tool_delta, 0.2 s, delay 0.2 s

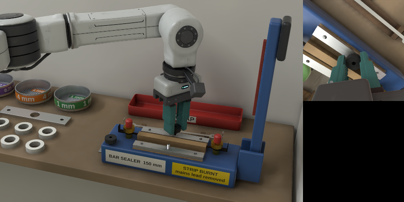R 68 534 874, 0 100 0, 84 0 55, 24. Camera 618, 1 48 88, 100 -3 0

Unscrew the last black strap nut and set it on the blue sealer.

R500499499500500431496
